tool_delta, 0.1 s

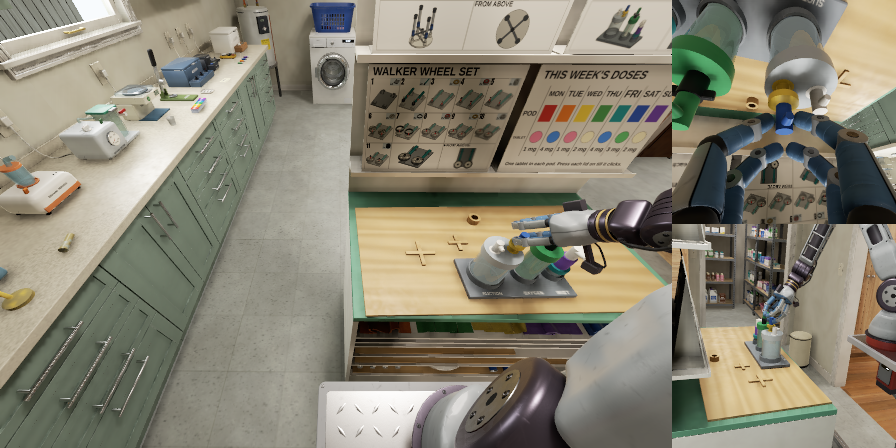R 452 447 394, -19 77 61, -96 -1 -29, 19, tips 18 -17 146, 18 18 146, -18 9 143, -18 -9 143. Base. Head 0 47. Camera 657, 0 73 68, 100 0 0

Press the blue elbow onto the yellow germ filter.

R493500493500500500520t501488500i500511500m500517502r500482502 B500500500
